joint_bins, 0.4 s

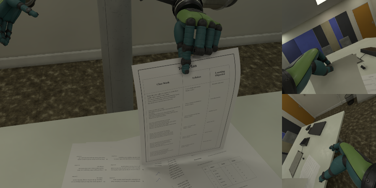R joints -1 27 -15 134 5 -68 124, 501 -170 990, 66 68 -33, 54 -73 -42, 96, tips 15 -12 123, 21 106 124, 4 106 125, -13 107 122, -28 104 102. L joints 41 37 -34 89 -5 -47 67, 748 308 1036, 67 -1 -74, -71 -31 -63, 0, tips 15 -37 126, 17 -49 125, 6 -44 66, -10 -42 59, -22 -40 54. Camera 1224 287 1315, -80 -11 -59, -14 99 0

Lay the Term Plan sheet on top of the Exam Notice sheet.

128 128 128 128 128 128 128 255 128 128 128 128 128 128 128 128 128 128 128 128 128 128 128 137 135 136 85 137 162 123 0 128 128 128 128 128 128 128 128 128 128 128 128 128 128 128
